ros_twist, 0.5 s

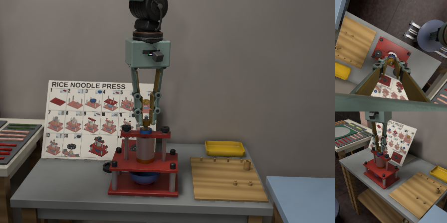R 656 199 1000, 0 0 -100, -100 10 0, 26. Camera 194 -965 1406, 40 87 -30, 91 -41 3

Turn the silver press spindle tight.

twist: {linear: {x: 0.001, y: 0.000, z: -0.003}, angular: {x: 0.00, y: 0.00, z: -1.53}}
gripper: {position: 0.016}
